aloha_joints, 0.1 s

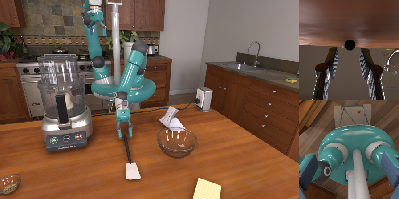R joints -58 24 63 -11 110 55, 302 41 452, 0 0 -100, 0 -100 0, 96. L joints 19 47 110 -147 54 -28, 607 437 27, 67 55 -50, -64 77 -1, 36. Torso joints 587. Camera 1192 840 493, -84 -40 -37, -44 90 3
[0.330, 0.815, 1.920, -2.565, 0.935, -0.497, 0.37, -1.005, 0.412, 1.101, -0.197, 1.921, 0.964, 1.00, 0.587]

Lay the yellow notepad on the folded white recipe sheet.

[0.334, 0.836, 1.913, -2.576, 0.946, -0.485, 0.37, -1.004, 0.412, 1.101, -0.197, 1.921, 0.964, 1.00, 0.587]
